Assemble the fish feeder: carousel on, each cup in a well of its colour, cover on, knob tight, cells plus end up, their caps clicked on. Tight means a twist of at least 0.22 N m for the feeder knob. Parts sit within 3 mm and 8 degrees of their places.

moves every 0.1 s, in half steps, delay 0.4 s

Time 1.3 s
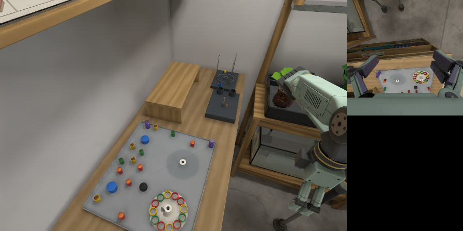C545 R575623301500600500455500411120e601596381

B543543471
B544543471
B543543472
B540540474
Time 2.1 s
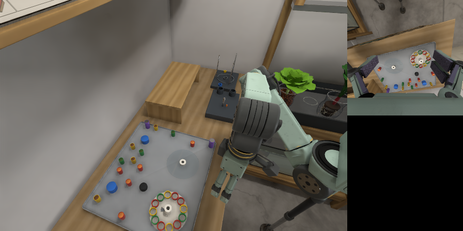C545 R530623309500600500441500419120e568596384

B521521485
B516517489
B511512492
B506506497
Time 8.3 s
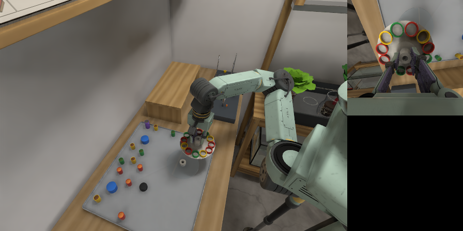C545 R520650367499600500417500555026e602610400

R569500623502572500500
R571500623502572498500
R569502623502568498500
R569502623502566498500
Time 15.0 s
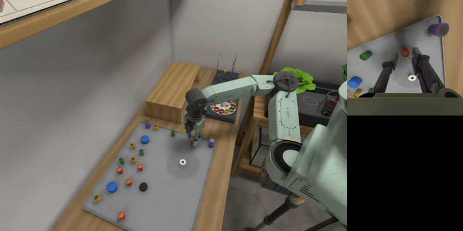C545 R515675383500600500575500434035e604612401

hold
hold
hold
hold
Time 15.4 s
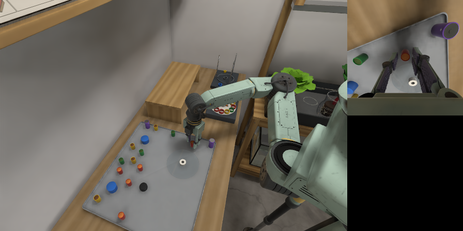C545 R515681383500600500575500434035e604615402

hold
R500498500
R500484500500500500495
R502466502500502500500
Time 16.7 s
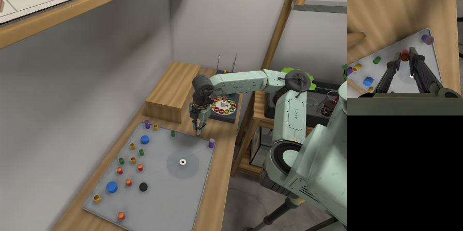C545 R525660394499600500568501426020e617609394

R589504598500518498500
R579506586502516498500
R561510565502514500500
R540516542502510498500
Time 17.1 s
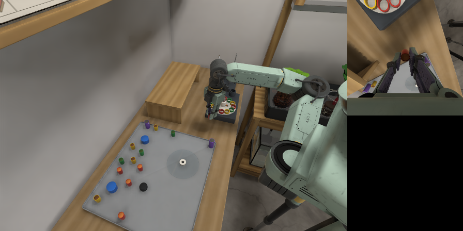C545 R544659415499600499558500418020e630613389

R519518521
R507514509500502498500
hold
hold
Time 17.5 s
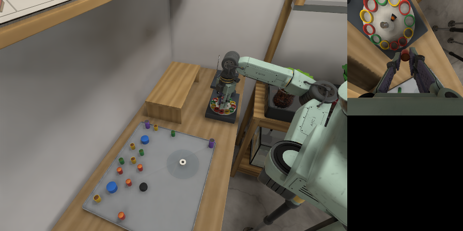C545 R558660431499600500548500412020e635616386

hold
R498512500
R496524501
R496532501
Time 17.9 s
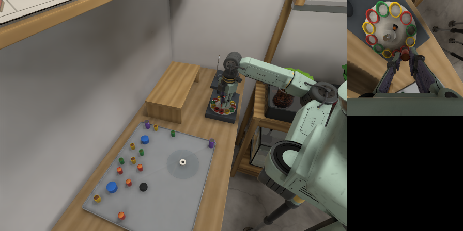C545 R560663433500600500547499412020e635616386

R498530500
R500526500502500502500
R500522500
R500514500
hold
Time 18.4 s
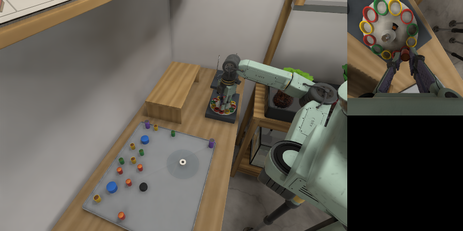C545 R559667433501600500547499412020e636619387

hold
R500502500500500500510
hold
hold
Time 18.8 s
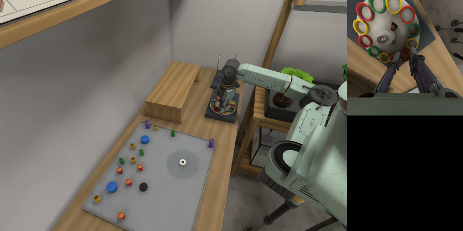C545 R559671433500600500547500412020e636620386

hold
R500490500
R500476500
R489466490500488500500e491490505
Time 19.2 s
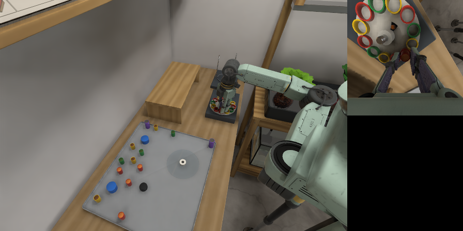C545 R559671433500600500547500412029e636620386

R468464471500472498500e482492512
R439470449500456500506
R415480431500446500500
R401488419498436500500
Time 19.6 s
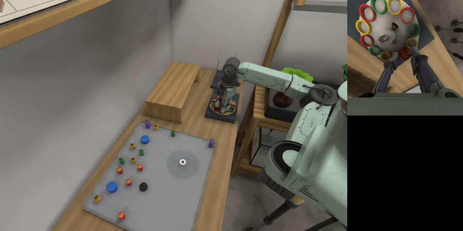C545 R559667433500600500549500413030e636619386

R395496416498432500500
R390500424500428500500
R380502432500424500500
R374500452500424500500
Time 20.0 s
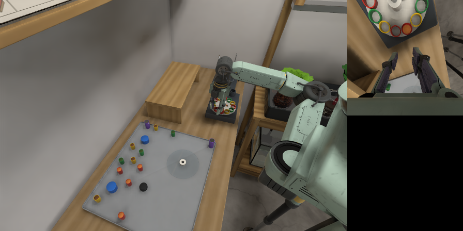C545 R543662419500600500578500437036e628617392

R367500469498422502500e372514544
R366500491500422502500e368518535
R365502509500424502500e365516523
R363504523500426502500e363512511
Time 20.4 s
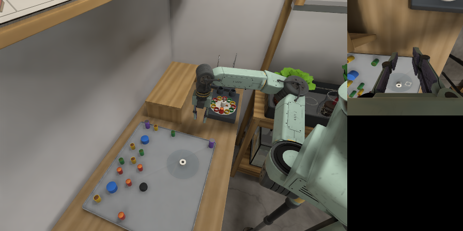C545 R522662406501600500598499478036e614617398

R366506533500430502500e365518501
R376514537502438502500
R390528533502444502500
R424538525502456502500
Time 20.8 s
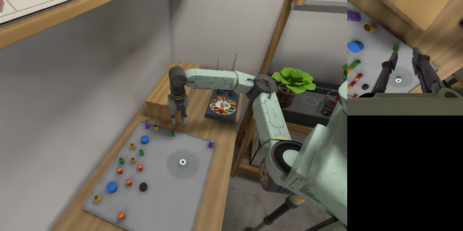C545 R495662404501600499594499533036e586619405

R457540516502470502500
R484530510504486503500
R497516506502494502500
hold
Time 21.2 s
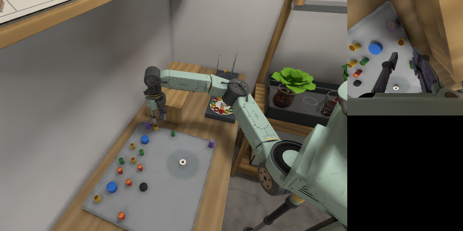C545 R469667410501600499569500573036e556624403

hold
hold
hold
R502512498
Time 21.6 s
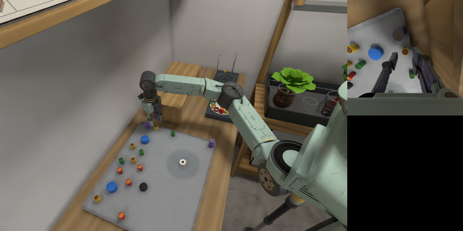C545 R467671411501600500563500577036e555626403

R503526496
R502540498
R502544500
R502536500
R500522500500500500480
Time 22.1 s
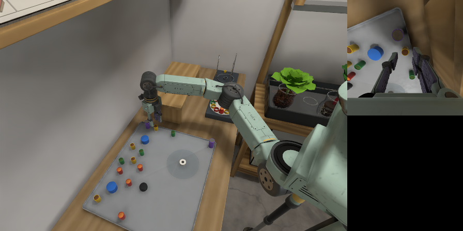C545 R467673411500600500563500577036e555626403

hold
hold
R500500500
hold
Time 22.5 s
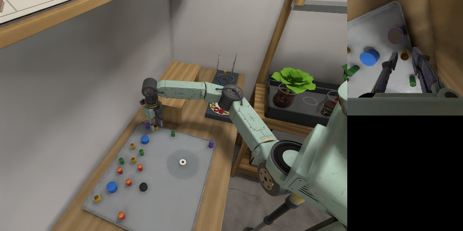C545 R467681411500600500564500577035e557630404

hold
R500498500
R500484500500502500495
R502464500500504500500
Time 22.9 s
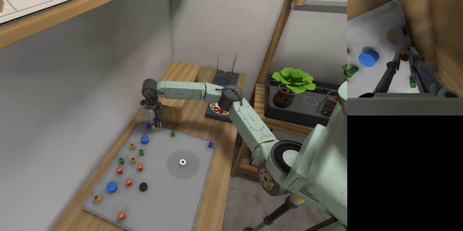C545 R467681411500600500564500577020e556631404

R510436497500518500500
R527416492500534500500
R561414483500546500500
R593428475500554500500
R615458470498558500500
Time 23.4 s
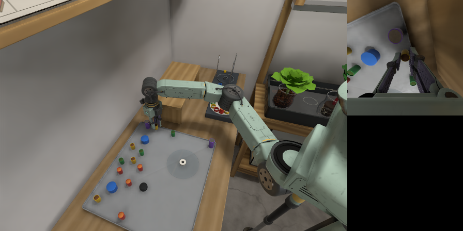C545 R467676411500600500565500576020e557627404

R628480468498564500500
R633494473498568498500e628494496
R640498480496572497500e634494485
R638502494496572497500e635492473
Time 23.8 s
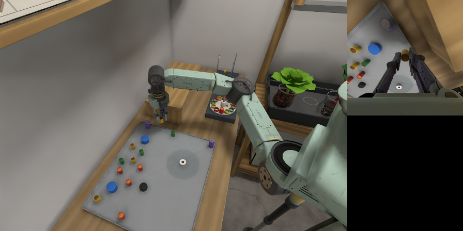C545 R482660407499600501587500549020e574618405

R640502508496576497500e637492461
R637500528498576500500e628498454
R631502545498574500500
R624502562498572498500
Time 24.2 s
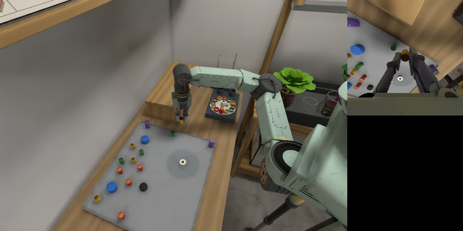C545 R509659403499600501600501503020e601616403

R619502574498570498500
R612502579500564498500
R608504580500562500500
R595506572500556500500e541506468
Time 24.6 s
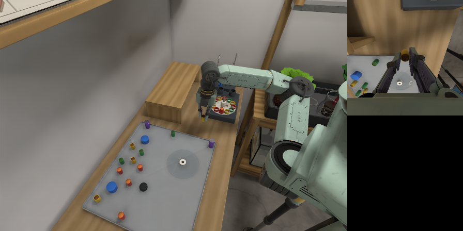C545 R536659410499600500588501452020e626616392

R575508557500548498500e527506478
R546514535500532498500
R523518520502520498500
R507514507
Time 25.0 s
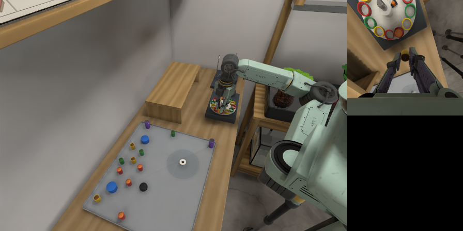C545 R559659426499600500557500418020e638617384

hold
R500500500
hold
R500502500
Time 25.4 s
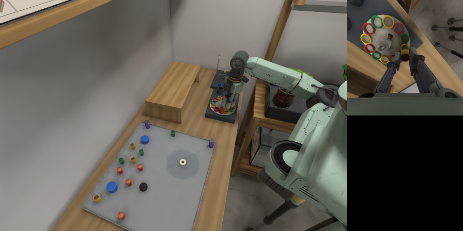C545 R567662432500600500540500408020e640617382

R498512500
R498524500
R498530500
R498530500
R500526500
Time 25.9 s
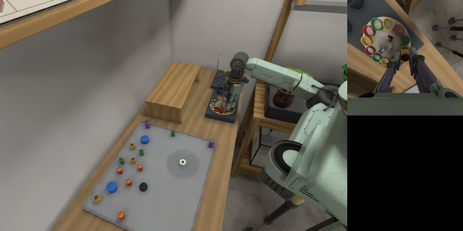C545 R567663433500600500539500408020e641618382

R500522500
hold
hold
R500500500
